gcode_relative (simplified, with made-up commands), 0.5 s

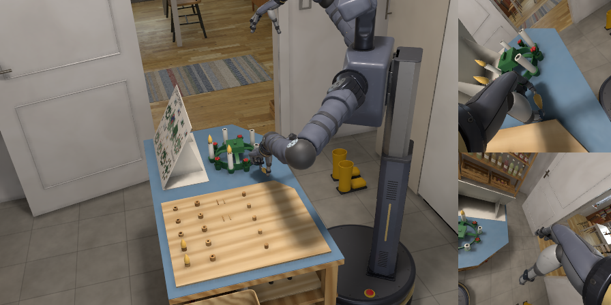R 481 -166 480, 0 0 -100, 100 0 0, 96, tips 15 -12 123, 21 106 124, 4 106 125, -13 107 122, -28 104 102. L 381 224 37, 0 0 -100, -73 69 0, 29, tips 15 -16 124, 16 -75 125, 6 -44 63, -10 -43 56, -22 -42 51. Base. Camera -154 1746 1161, 35 -77 -54, -93 -36 -8

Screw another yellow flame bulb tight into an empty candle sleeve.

T2 G91 G1 X-0.2 Y-0.2 Z-13.3 A0.0 B0.0 C0.0 S13.9
